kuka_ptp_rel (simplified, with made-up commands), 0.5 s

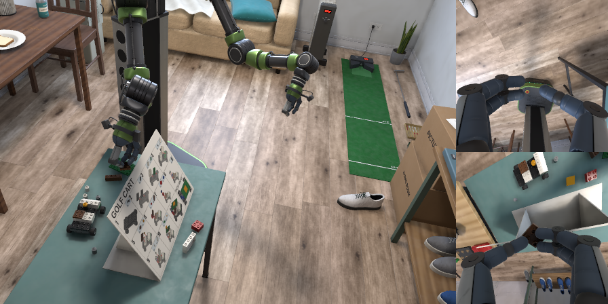R joints 39 34 96 -28 -86 -153, 524 -659 300, 4 -18 -98, -25 95 -19, 11, tips 0 -14 129, 12 13 131, -12 14 131. L joints 0 32 77 41 -103 105, 656 150 162, 0 0 -100, 5 -100 0, 20, tips 0 19 129, 12 -18 131, -12 -18 131. Torso joints 622. Base. Camera 1263 -1220 1142, -42 64 -64, 78 62 10

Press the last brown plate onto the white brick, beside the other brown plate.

R: PTP_REL {A1 10.98, A2 2.54, A3 -12.56, A4 1.08, A5 4.92, A6 7.40}
R: GRIP(0.0)
L: PTP_REL {A1 0.04, A2 0.06, A3 -0.14, A4 0.02, A5 0.02, A6 -0.07}
L: GRIP(20.5)
